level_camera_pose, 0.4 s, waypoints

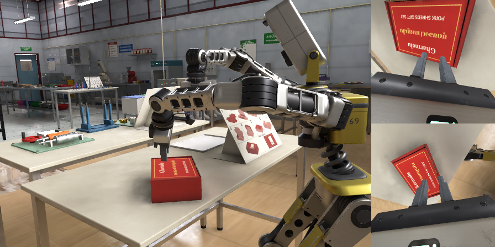R 32 167 1127, -4 100 0, 100 4 -7, 24. L -78 277 980, -3 90 44, -9 44 -89, 28. Base. Camera 432, -1 18 98, 100 3 0
R508542532496600500600504493024 L480569495497590544491544411028 B500500500

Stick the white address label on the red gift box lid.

L481569495497590544490544411028 B455505375
